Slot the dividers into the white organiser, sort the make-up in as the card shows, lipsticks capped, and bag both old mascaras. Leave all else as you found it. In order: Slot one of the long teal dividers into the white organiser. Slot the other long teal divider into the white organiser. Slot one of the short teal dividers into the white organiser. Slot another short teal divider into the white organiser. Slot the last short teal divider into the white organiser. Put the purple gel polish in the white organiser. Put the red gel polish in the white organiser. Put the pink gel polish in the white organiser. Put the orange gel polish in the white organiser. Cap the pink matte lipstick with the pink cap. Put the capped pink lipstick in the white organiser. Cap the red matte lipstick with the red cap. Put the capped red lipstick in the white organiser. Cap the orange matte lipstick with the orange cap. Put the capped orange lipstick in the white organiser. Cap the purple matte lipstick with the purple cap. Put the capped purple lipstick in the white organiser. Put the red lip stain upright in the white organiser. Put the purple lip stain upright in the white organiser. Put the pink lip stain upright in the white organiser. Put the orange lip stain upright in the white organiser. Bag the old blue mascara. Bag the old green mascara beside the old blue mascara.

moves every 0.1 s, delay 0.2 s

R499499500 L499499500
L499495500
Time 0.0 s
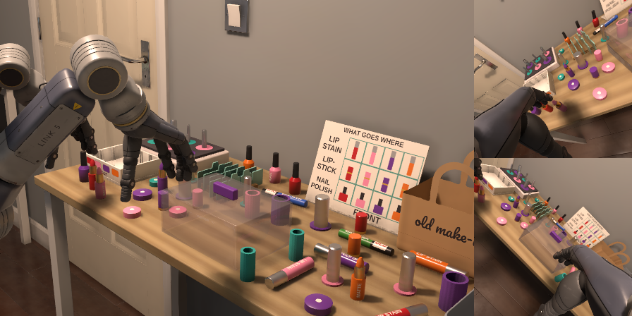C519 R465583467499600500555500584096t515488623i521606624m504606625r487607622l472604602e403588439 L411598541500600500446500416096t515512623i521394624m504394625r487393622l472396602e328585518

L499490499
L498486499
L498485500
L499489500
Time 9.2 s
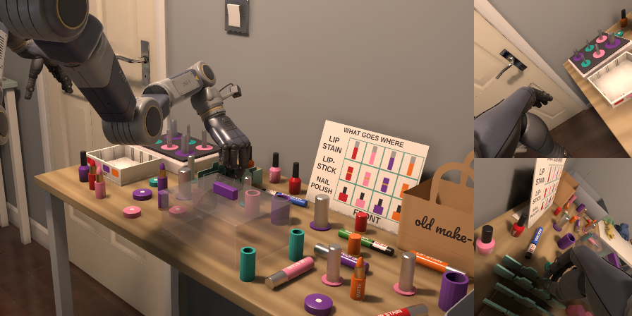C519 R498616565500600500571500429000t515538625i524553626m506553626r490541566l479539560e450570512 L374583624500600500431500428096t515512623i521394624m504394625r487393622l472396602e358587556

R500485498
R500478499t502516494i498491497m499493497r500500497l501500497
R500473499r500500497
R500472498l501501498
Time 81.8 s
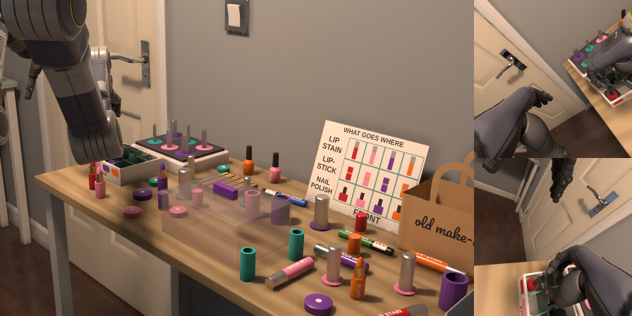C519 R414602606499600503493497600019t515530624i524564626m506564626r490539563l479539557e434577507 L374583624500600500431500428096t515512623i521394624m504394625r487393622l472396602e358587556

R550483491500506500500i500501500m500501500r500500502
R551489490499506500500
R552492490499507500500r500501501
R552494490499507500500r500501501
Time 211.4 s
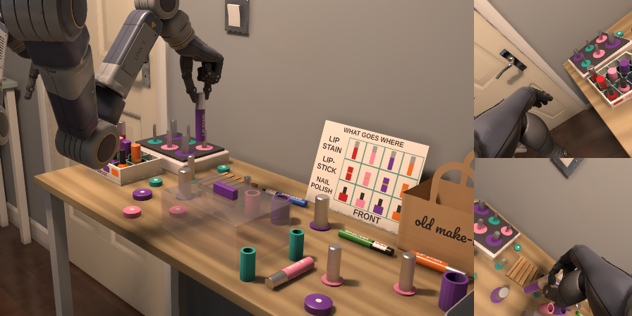C519 R473568568505600498568498573008t515530624i516562626m506545563r490543556l478541551e427577508 L374583624500600500431500428096t515512623i521394624m504394625r487393622l472396602e358587556

R462501539503501501500
R462503539503500501500
R463505539502500501500
R463507538502500502500
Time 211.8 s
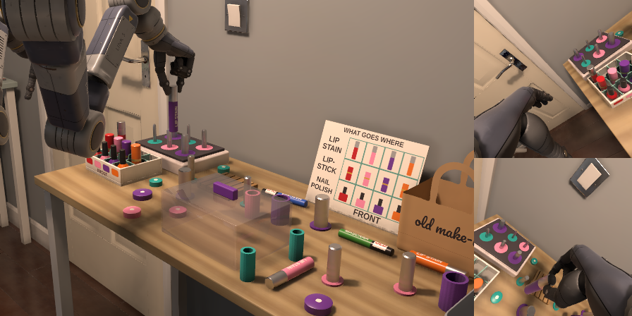C519 R458569584504600501569496572008t515530624i516562626m506545563r490543556l478541551e420573513 L374583624500600500431500428096t515512623i521394624m504394625r487393622l472396602e358587556

R464511537502500502500
R468520532502500501500
R475527525
R486528514502500501500
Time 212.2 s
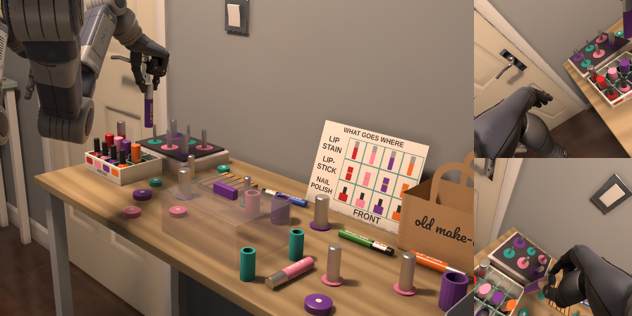C519 R441574601502600503569497572008t515530624i516562626m506545563r490543556l478541551e416569517 L374583624500600500431500428096t515512623i521394624m504394625r487393622l472396602e358587556

R497524503
R501514498
hold
hold
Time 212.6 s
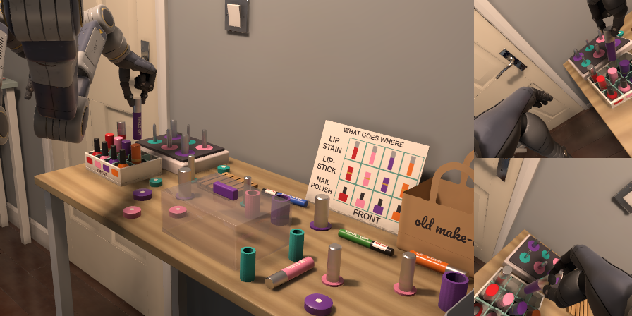C519 R436586607501600504569496572008t515530624i516562626m506545563r490543556l478541551e415571515 L374583624500600500431500428096t515512623i521394624m504394625r487393622l472396602e358587556

hold
hold
hold
R502499497
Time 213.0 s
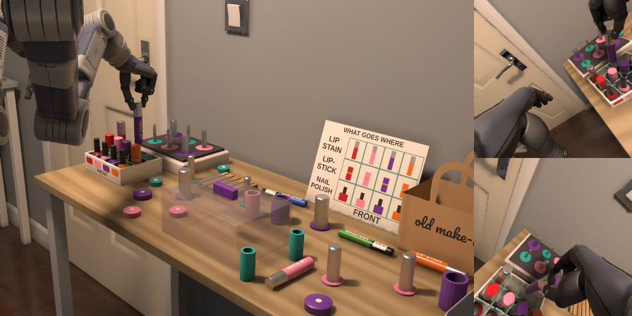C519 R436586607501600504569496572008t515530624i516562626m506545563r490543556l478541551e415571515 L374583624500600500431500428096t515512623i521394624m504394625r487393622l472396602e358587556

hold
hold
hold
R500509498
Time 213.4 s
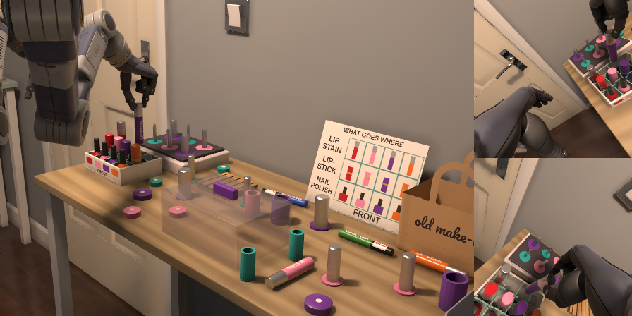C519 R437586606501600504569496572008t515530624i516562626m506545563r490543556l478541551e415571515 L374583624500600500431500428096t515512623i521394624m504394625r487393622l472396602e358587556

R500521497
R500529497
R500531498
R500527498500500499500
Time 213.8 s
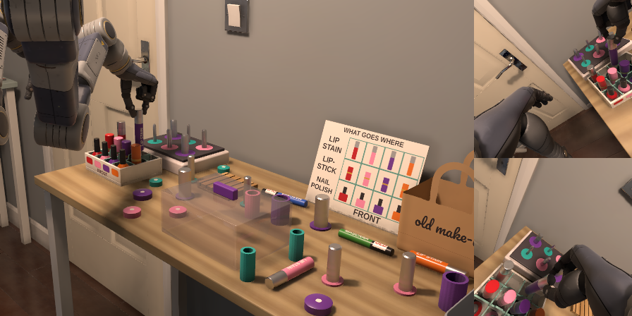C519 R437596606501600504569496572008t515530624i516562626m506545563r490543556l478541551e416574511 L374583624500600500431500428096t515512623i521394624m504394625r487393622l472396602e358587556

R500519499t500507498i501493498
R500510499t500502499i500498499
Rt500499500i500501500
R500500498t500498500i500502500
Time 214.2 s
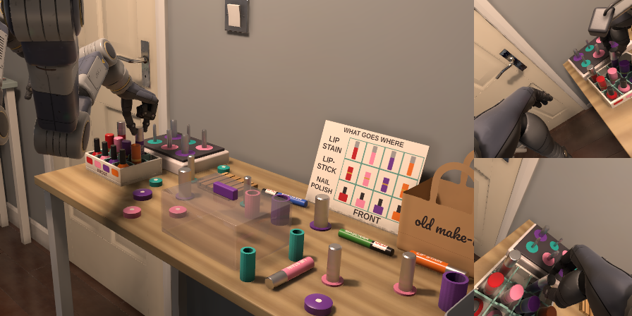C519 R437603606502600504569495572009t515530624i516562626m506545563r490543556l478541551e417576509 L374583624500600500431500428096t515512623i521394624m504394625r487393622l472396602e358587556

Rt500497500i500503500
Rt500496500i499504500
Rt500496500i499505500m500500502r500498504l500500503
Rt500499500m500499507l500499503
Rm500500506r500498507l501498506
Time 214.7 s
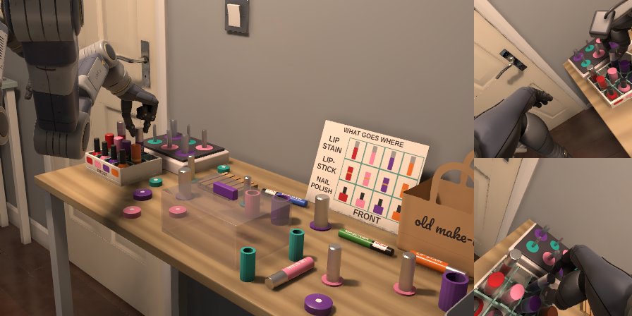C519 R437603606502600504569495572015t515526624i515566626m506545563r490543556l478541551e417576509 L374583624500600500431500428096t515512623i521394624m504394625r487393622l472396602e358587556

R500498499m500500503r500500504
R500489498500501500500m500500502r500500502l500500503
R502479495500502500500i500499499m500500502r500500502l500500502
R510475481498506501500r500500502l500500502e496499501
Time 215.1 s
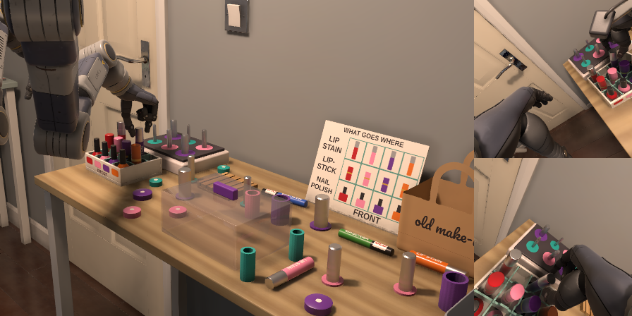C519 R437602606502600504569495572016t515525624i515569626m506544569r490541563l479539557e417576509 L374583624500600500431500428096t515512623i521394624m504394625r487393622l472396602e358587556

R519477466496511501500t500499500i500500499m500500502
R523484457496513500500m500500502r500500502
R526490453495515500500m500500502
R527494452495516501500m500500502r500499501
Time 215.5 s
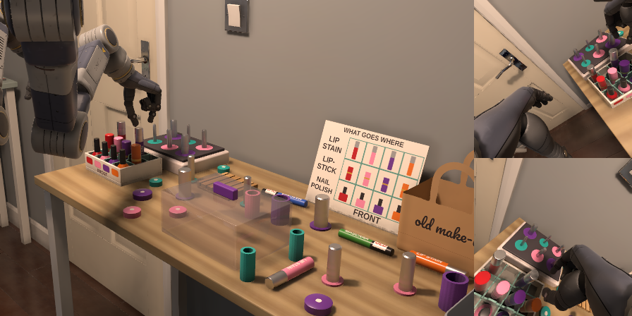C519 R442592596502600501577498563016t515525624i515569625m506544571r490541564l478540559e416577507 L374583624500600500431500428096t515512623i521394624m504394625r487393622l472396602e358587556

R527496452495516501500m500500502
R527497452494516500500
R528498452494516500500
R528499451494516501500
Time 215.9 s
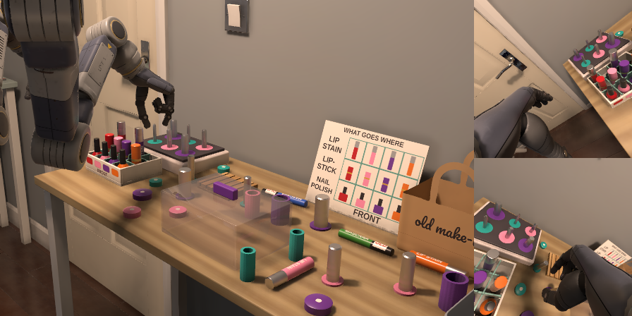C519 R456590573500600493591503541017t515525624i515570625m506544574r490540566l479540559e419581501 L374583624500600500430500428096t515512623i521394624m504394625r487393622l472396602e358587556

R528500451495516501500
R528500452495516500500
R527500452494516500500
R527500452494516501500e503503492
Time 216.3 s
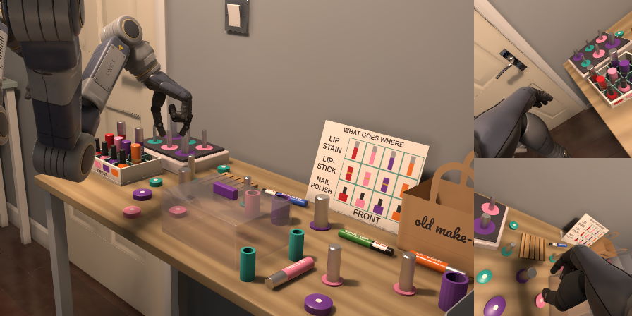C519 R466589554497599487598506520017t515525624i515570625m506544574r490540566l479540559e422583496 L374583624500600500431500428096t515512623i521394624m504394625r487393622l472396602e358587556

R527500452495516501500
R527500452495516500500
R527500452495516500500
R527500453495516500500
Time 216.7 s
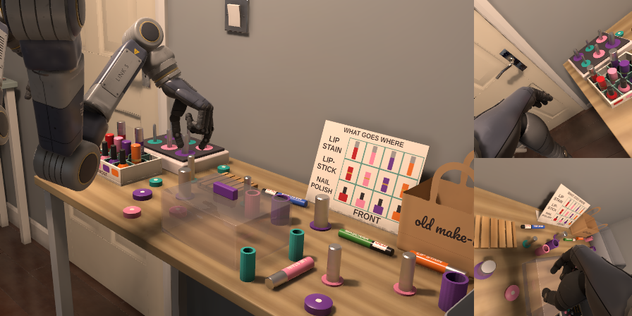C519 R480589531491598480599507492017t515525624i515570625m506544574r490540566l479540559e424585492 L374583624500600500431500428096t515512623i521394624m504394625r487393622l472396602e358587556

R527500453494516500500
R527501452494515501500
R527502452495515501500
R527503452495516500500
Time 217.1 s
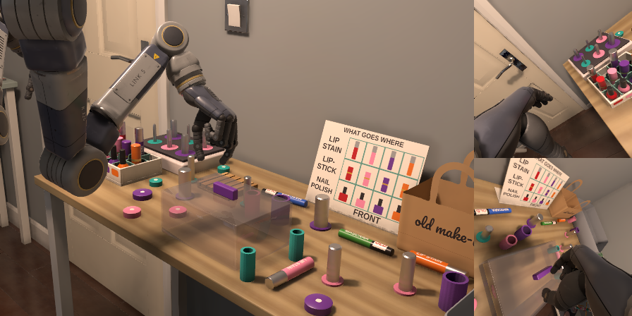C519 R490589513486596475595507471017t515525624i515570625m506544574r490540566l479540559e428585491 L374583624500600500431500428096t515512623i521394624m504394625r487393622l472396602e358587556

R527504453495516500500
R527506453495515500500
R527509453495515500500
R526513454495515499500
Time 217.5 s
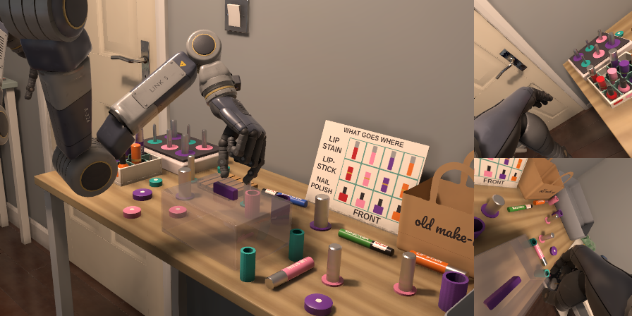C519 R504591489477593473584505446017t515525624i515570625m506544574r490540566l479540559e434585492 L374583624500600500431500428096t515512623i521394624m504394625r487393622l472396602e358587556

R524519457495514499500e513497505
R519529466496511500500e508499501
R513536478498507500500
R506533489499503499500
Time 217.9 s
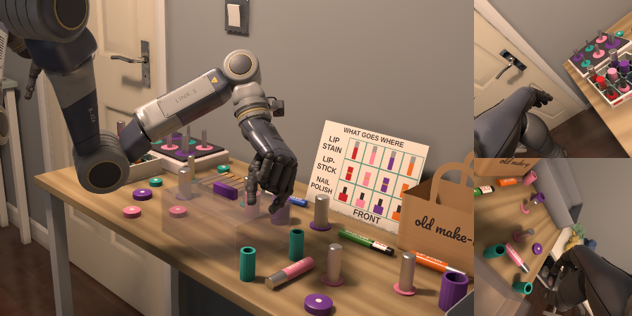C519 R513598473471592472572501431017t515525624i515570625m506544574r490540566l479540559e439583494 L374583624500600500430500428096t515512623i521394624m504394625r487393622l472396602e358587556

R501525497
R499513499500500499500
hold
hold
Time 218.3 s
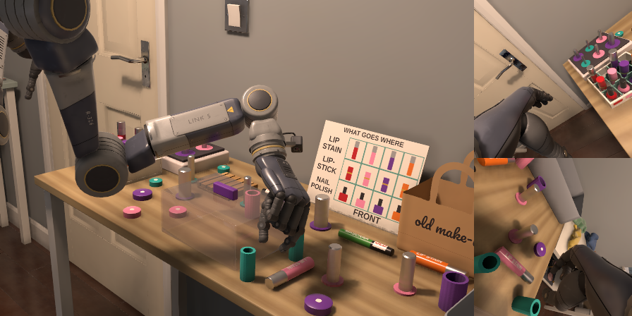C519 R516611468470591472569500427017t515525624i515570625m506544574r490540566l479540559e438585490 L374583624500600500431500428096t515512623i521394624m504394625r487393622l472396602e358587556

hold
hold
R499500500
R499500501
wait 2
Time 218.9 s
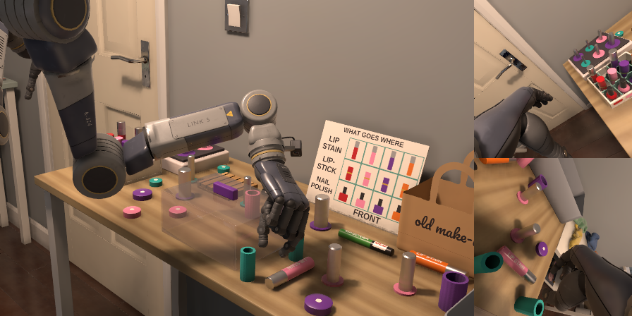C519 R516612469471591472569500427017t515525624i515570625m506544574r490540566l479540559e438585490 L374583624500600500431500428096t515512623i521394624m504394625r487393622l472396602e358587556

hold
R500509497
R501519494
R501525493
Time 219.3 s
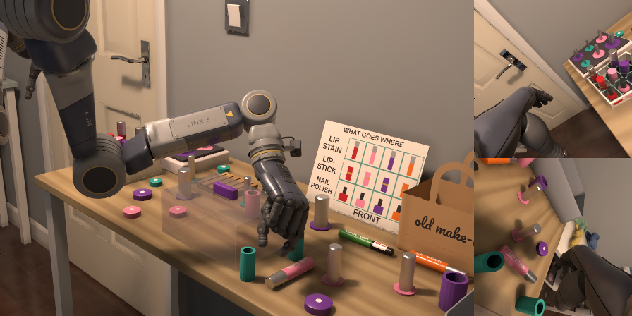C519 R516613469471591472569500427017t515525624i515570625m506544574r490540566l479540559e437585490 L374583624500600500431500428096t515512623i521394624m504394625r487393622l472396602e358587556

R501526494500499500500
R500522497
R499517498t500504500i500498500
R499510500i500497500
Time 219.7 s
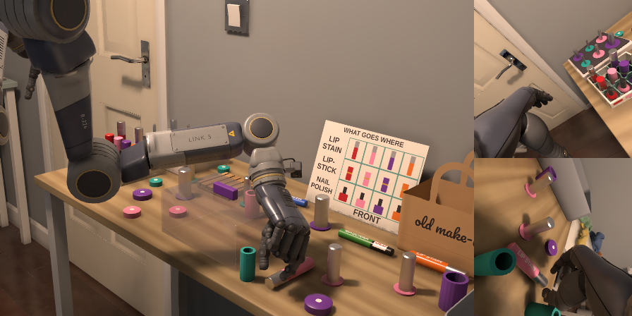C519 R516624466470591472569500428017t515525624i515570625m506544574r490540566l479540559e436586487 L374583624500600500431500428096t515512623i521394624m504394625r487393622l472396602e358587556

Rt500504500
R500500500t500504500i500497500
Rt500504500i500497500
Ri500497500
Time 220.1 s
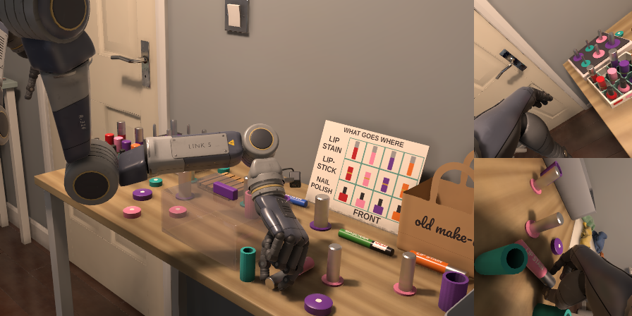C519 R516627467471591472569500428011t515529624i515567625m506544574r490540566l479540559e435586486 L374583624500600500431500428096t515512623i521394624m504394625r487393622l472396602e358587556

Rt500504500i500497500
Rt500500499i501500500
R499499499m500500499r500500499
R499494499501500498500l500500499
R500488500503500496500t500501500i499499500
